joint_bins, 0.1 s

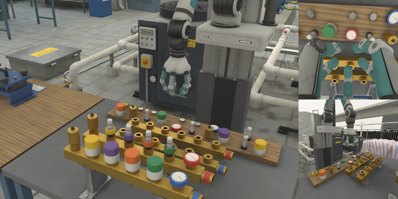R joints 6 30 119 0 32 -45, 513 -47 197, 0 0 -100, 78 63 0, 40, tips 0 -28 147, 26 -9 146, 17 23 146, -16 22 146, -26 -9 146. Torso joints 868. Base. Camera 1520 390 712, -78 -43 -45, -49 87 0

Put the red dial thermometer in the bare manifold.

126 131 127 126 127 139 66 128 128 128 128 128 128 128 128 128 128 128 128 128 128 128 128 128 128 128
